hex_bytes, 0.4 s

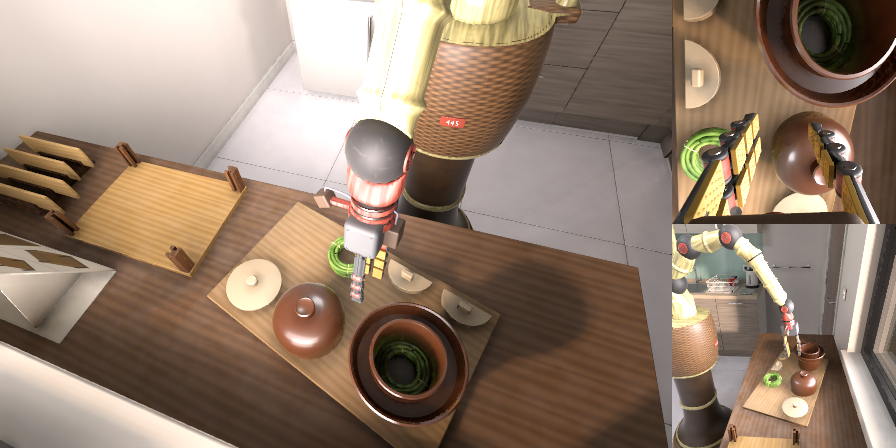R 16 557 268, -6 99 -15, -44 -16 -88, 52. Base. Camera 1536, -5 82 58, 100 7 0

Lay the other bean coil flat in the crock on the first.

4D75439AE9257CC9449BC800800800
